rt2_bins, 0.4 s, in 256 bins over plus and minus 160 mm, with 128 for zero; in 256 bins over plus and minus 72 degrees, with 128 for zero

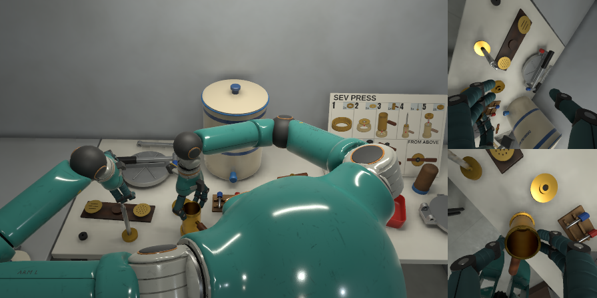R 367 38 118, 0 1 -100, 40 -91 -1, 47, tips 0 -33 145, 12 31 146, -12 31 147. L 471 192 228, 52 -33 -79, 83 -2 56, 88, tips 0 53 146, 12 -52 147, -12 -52 147. Base. Camera -262 311 906, 66 -40 -64, -51 -86 1

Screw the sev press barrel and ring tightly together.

0 126 126 155 127 127 173 191 128 128 128 128 128 128 128 128 128 112 116 129 108 108 98 77 128 128 128 128 128 128 128 128 128 128 128 128
